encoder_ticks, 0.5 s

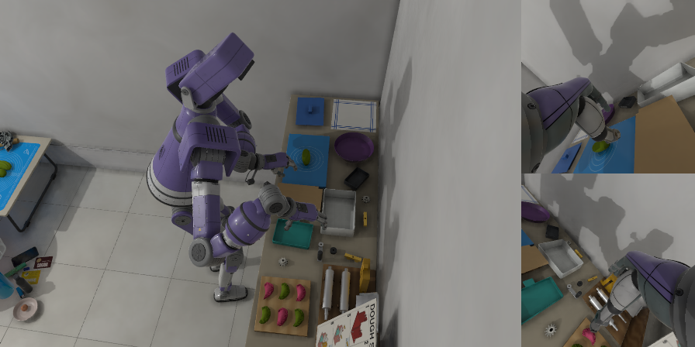R joints -8 53 58 133 72 -94 10, 310 -420 301, 1 0 -100, 100 0 1, 96, tips 15 -12 123, 21 106 124, 4 106 125, -13 107 122. L joints 44 8 -88 120 -44 -108 67, 341 -69 150, 51 11 -85, -86 5 -51, 27, tips 15 -14 125, 15 -70 126, 6 -44 74, -10 -40 66. Torso joints 496. Base. Camera 74 -1239 1631, 8 62 -78, 98 -19 -5
1960,2654,2705,3560,2864,973,2161,96,15,-12,123,21,106,124,4,106,125,-13,107,122,2543,2141,1049,3418,1552,817,2813,27,15,-14,125,15,-70,126,6,-44,74,-10,-40,66,496,0,0,2048

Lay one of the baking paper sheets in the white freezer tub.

1960,2657,2704,3558,2866,971,2163,96,15,-12,123,21,106,124,4,106,125,-13,107,122,2377,2130,954,3225,1248,893,2925,16,15,-24,125,16,-67,126,6,-44,74,-10,-40,65,496,0,0,2048
